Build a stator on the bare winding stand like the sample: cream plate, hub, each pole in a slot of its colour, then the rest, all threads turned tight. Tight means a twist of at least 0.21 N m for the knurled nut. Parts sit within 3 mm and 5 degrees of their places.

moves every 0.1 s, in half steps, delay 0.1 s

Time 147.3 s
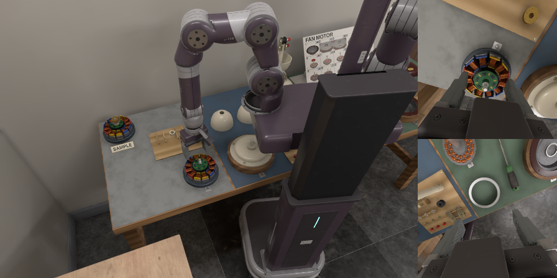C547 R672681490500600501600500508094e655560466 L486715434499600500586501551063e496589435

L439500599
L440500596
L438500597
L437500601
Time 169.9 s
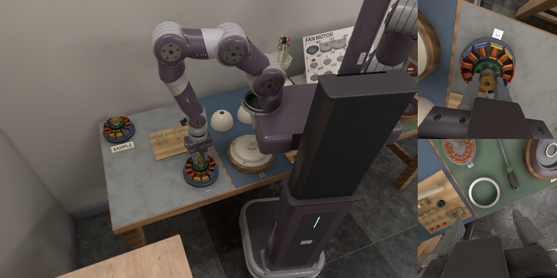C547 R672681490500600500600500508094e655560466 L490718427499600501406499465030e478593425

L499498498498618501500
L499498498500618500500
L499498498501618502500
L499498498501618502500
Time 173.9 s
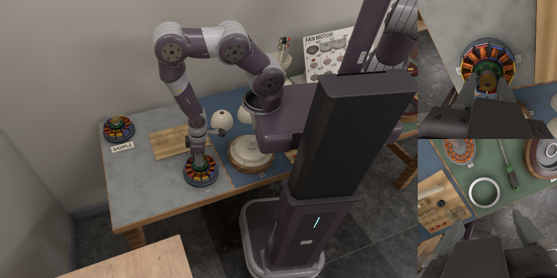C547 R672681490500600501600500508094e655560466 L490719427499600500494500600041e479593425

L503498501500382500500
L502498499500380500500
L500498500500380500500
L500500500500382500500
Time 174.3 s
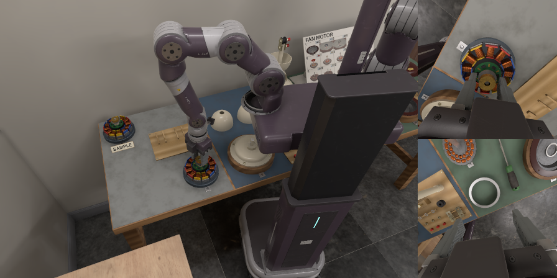C547 R672681490500600501600500508094e655560466 L490718427499600500420500560041e479592425

L500500500500382500500
L500498500500380500500
L500498500501380502500
L503498501501380502500
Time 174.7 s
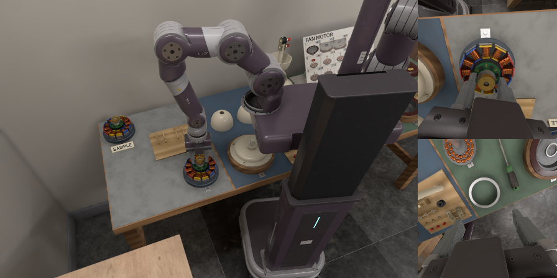C547 R672681490500600501600500508094e655560466 L490718427500600500403500477041e479592425

L503498501500380500500
L503498501500384500500
L500500500500400500500
L500500500500420500500
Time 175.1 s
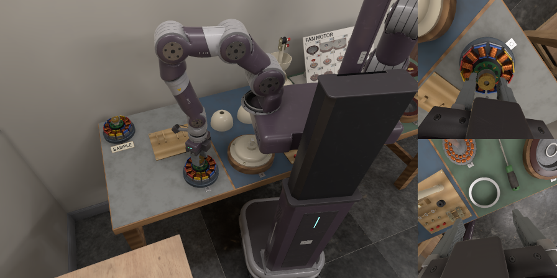C547 R672681490500600501600500508094e655560466 L490718427499600500454499411041e480592426

L502498499500454500500
hold
L503498501500498500500
L501500502
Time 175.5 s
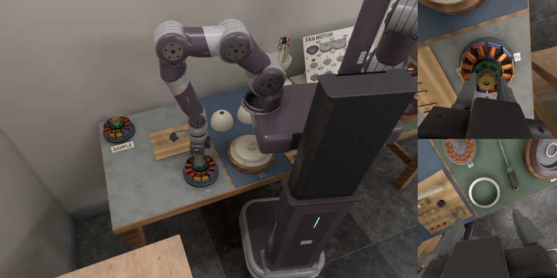C547 R672681490500600501600500508094e655560466 L490718427499600500490500400041e480592425

Le486502496
hold
hold
L502498499500500500484
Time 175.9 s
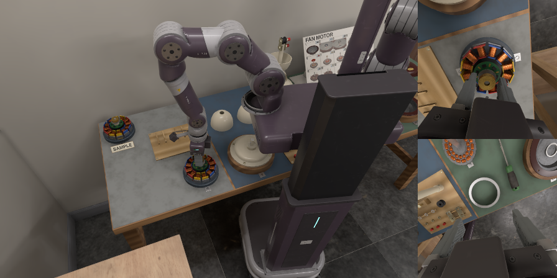C547 R672681490500600501600500508094e655560466 L490718427499600500490500400041e479593425

hold
hold
hold
L502498499500506500492
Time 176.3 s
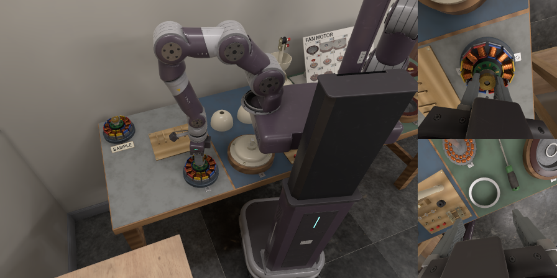C547 R672681490500600501600500508094e655560466 L490718427499600500490500400030e479593425

L502498499500534500500
L502498499500568500500
L502498499500594500500
L501498497500610500500
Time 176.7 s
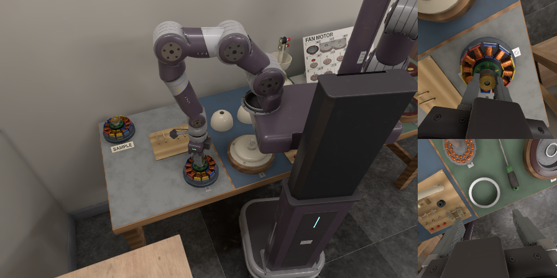C547 R672681490500600501600500508094e655560466 L490718427499600500466500406030e479593425

L501498497500618500500
L501498497500620500500
L501498497500620500500
L501498497500618500500
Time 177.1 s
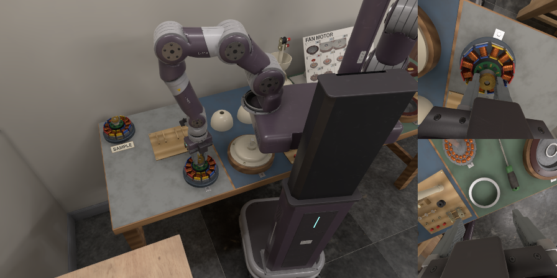C547 R672681490500600500600500508094e655560466 L490719428499600500408499462030e479593425

L499498498500618500500
L499498498501618502500
L499500498501620502500
L499500498500620500500
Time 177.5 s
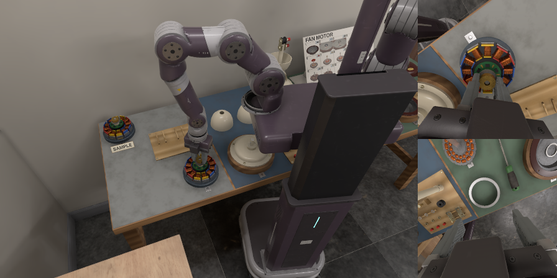C547 R672681490500600501600500508094e655560466 L491719428499600500411499546030e479593425

L499500498500620500500
L499500498501618502500
L499500498501620502500
L497500499501620502500
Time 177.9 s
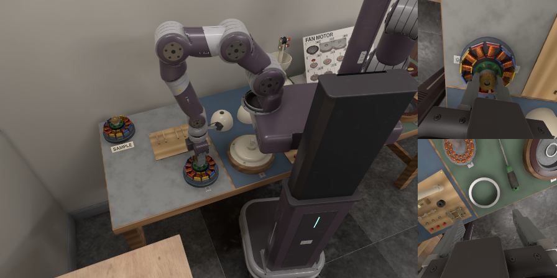C547 R672681490500600501600500508094e655560466 L491719427500600500477500597030e480593425

L497500499501620502500
L497500499501620502500
L497500499501620502500
L498500501500620500500
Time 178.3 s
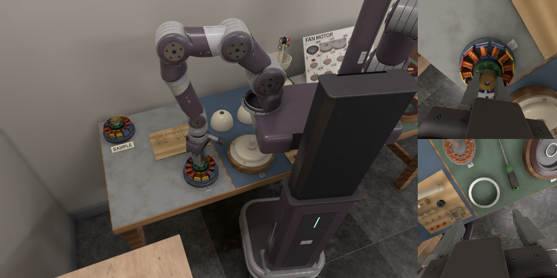C547 R672681490500600501600500508094e655560466 L491719427499600500560500580030e480593425

L498500501500620500500
L500500500501620502500
L500500500501620502500
L500500500501620502500
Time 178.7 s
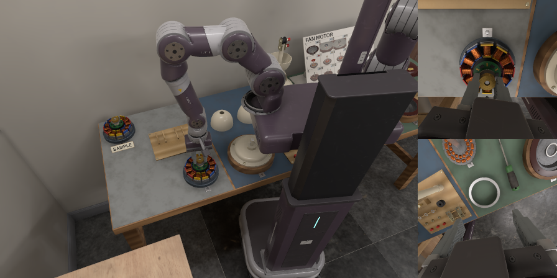C547 R672681490500600501600500508094e655560466 L490719427499600500600500506030e481593425

L500500500501618502500
L500500500501616502500
L500500500501602502500
L500500500501580502511
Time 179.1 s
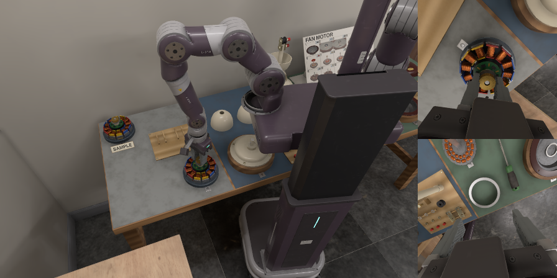C547 R672681490500600501600500508094e655560466 L490719427500600500569500428030e481592426

L500500500501546502500
hold
L502498499500502500500
L502498499500494500500
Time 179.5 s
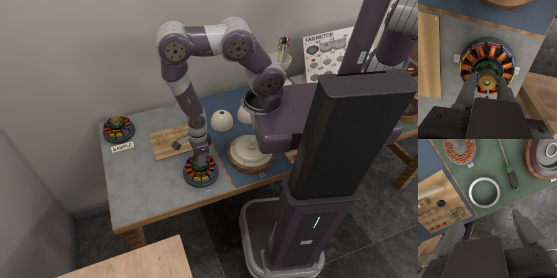C547 R672681490500600501600500508094e655560466 L490719427499600500537500407041e481593426

L503498501500466500500
L503498501500434500500
L500498500500406500500
L500500500500388500500
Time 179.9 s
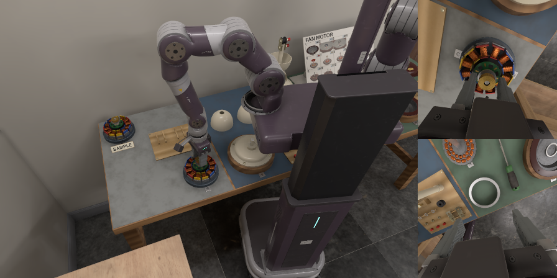C547 R672681490500600501600500508094e655560466 L490719427499600500558500419041e481592426

L500500500500382500500
L503498501500382500500
L503498501500380500500
L502498499500380500500
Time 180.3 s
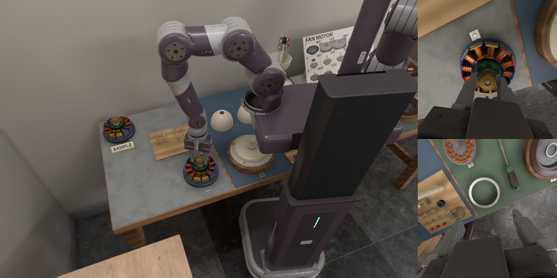C547 R672681490500600501600500508094e655560466 L490719427499600500599501489041e481592426

L500500500500380500500
L500500500502380499500
L500498500502382499500
L500498500500382500500
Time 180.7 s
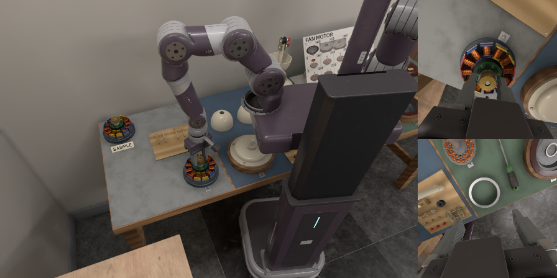C547 R672681490500600501600500508094e655560466 L490719427499600500572501569041e482593426

L503498501500380500500
L503500501500380500500
L500498500500380500500
L500498500500380500500
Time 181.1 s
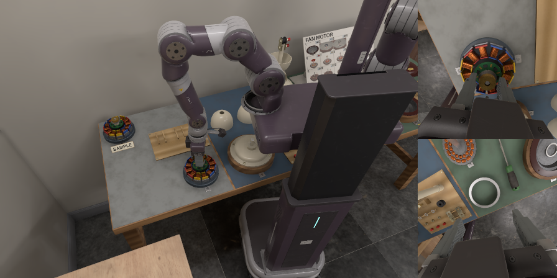C547 R672681490500600501600500508094e655560466 L490719427499600500494500600041e482592426

L500498500500382500500
L500500500500382500500
L500498500500380500500
L502498499501380502500
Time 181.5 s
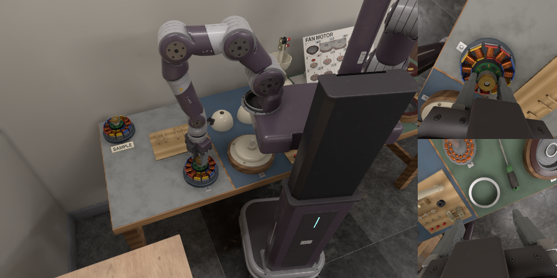C547 R672681490500600501600500508094e655560466 L490719427499600500420500560041e482592426

L502498499501380502500
L503500501502380499500
L501500502502382499500
L500498500500382500500
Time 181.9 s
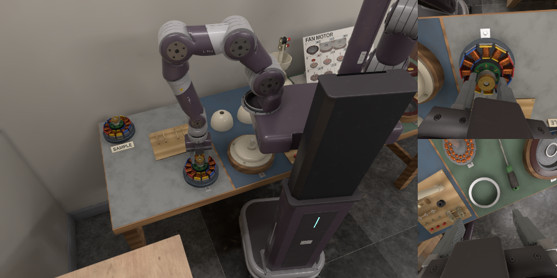C547 R672681490500600501600500508094e655560466 L490719427499600500403499477041e482592426

L500498500500380500500
L503498501500384500500
L503500501500398500500
L502498499500420500500
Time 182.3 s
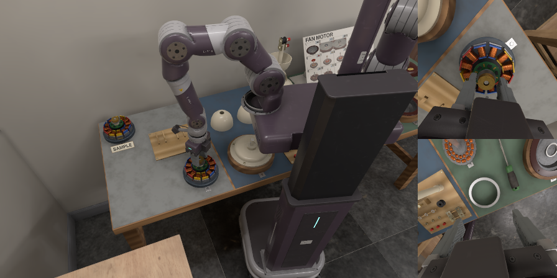C547 R672681490500600501600500508094e655560466 L490719427499600500454500411041e482592426

L500498500500454500500
hold
L501500502500498500500
hold
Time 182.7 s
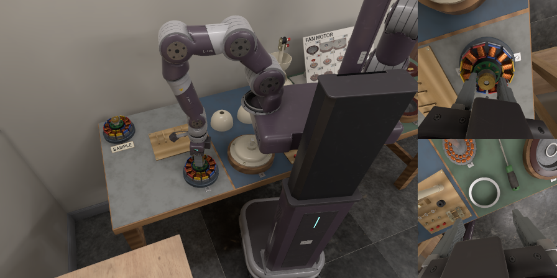C547 R672681490500600501600500508094e655560466 L490719427499600500490500400041e482592426

hold
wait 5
L503500501500500500484
hold
hold
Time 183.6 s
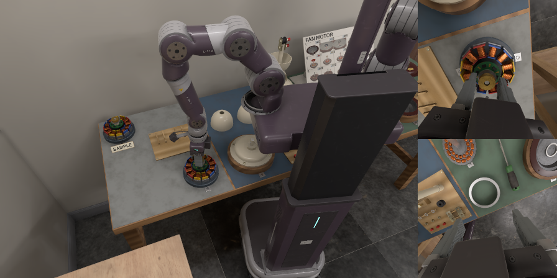C547 R672681490500600501600500508094e655560466 L490719427499600500490500401032e482592426

hold
L500498500500518500500
L500498500500550500492
L500498500500582500500
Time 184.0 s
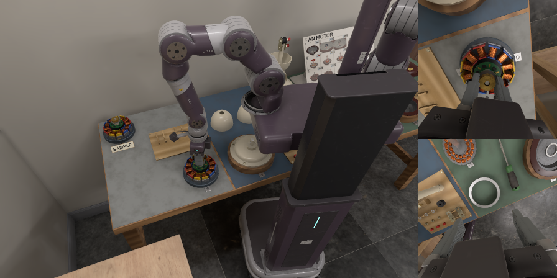C547 R672681490500600501600500508094e655560466 L490719427499600500485500401031e482592426

L500498500500604500500
L500498500501616502500
L500498500501618502500
L500500500500618500500
